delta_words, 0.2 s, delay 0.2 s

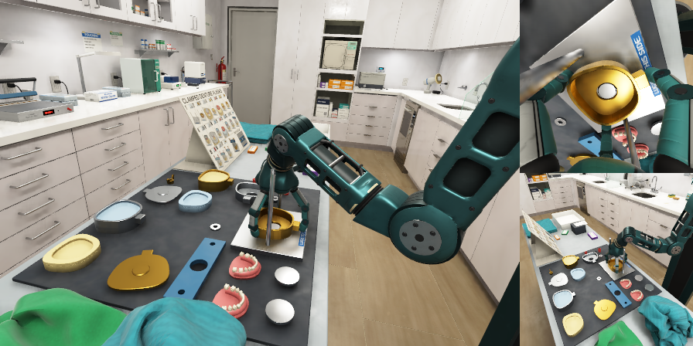R 52 366 595, 0 100 0, 28 0 -96, 113, tips 0 -63 153, 60 35 152, -54 31 153. Base. Camera 1287, 2 38 93, 100 -5 0

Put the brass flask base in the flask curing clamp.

R right 1 tipaway 0 open 18t500487499i509505500m489506500 B500500500
